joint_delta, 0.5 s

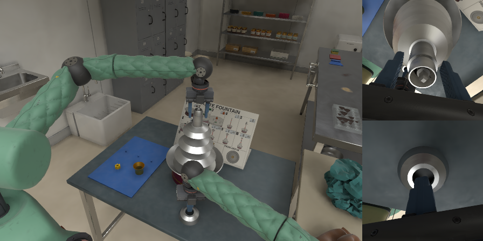R joints 87 64 -92 136 -96 87 -138, 541 -251 48, 1 1 -100, 50 -87 0, 0. L joints 115 10 -95 81 114 -93 -81, 768 -165 359, 0 0 -100, 47 -88 0, 58. Torso joints 477. Base. Camera -51 -490 885, 76 37 -54, 46 -89 3

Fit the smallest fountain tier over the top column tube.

R483497487493480490493520 L535489515456529460480500 T502 B500500500
